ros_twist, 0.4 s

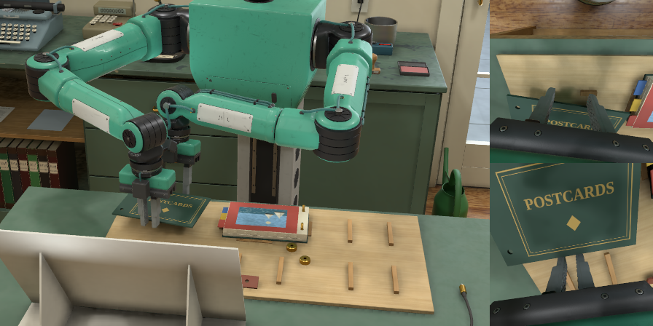R 632 -77 63, 1 2 -100, 1 100 2, 15. L 486 -79 63, 17 1 -98, 0 100 1, 50. Base. Camera 1910 500 915, -86 -24 -45, -28 96 2

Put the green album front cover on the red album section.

right_twist: {linear: {x: -0.038, y: 0.013, z: 0.017}, angular: {x: -0.03, y: -0.01, z: -0.98}}
right_gripper: {position: 0.015}
left_twist: {linear: {x: -0.008, y: 0.145, z: 0.017}, angular: {x: -0.03, y: 0.01, z: -0.97}}
left_gripper: {position: 0.050}
cmd_vel: {linear: {x: 0.000, y: 0.000}, angular: {z: 0.000}}
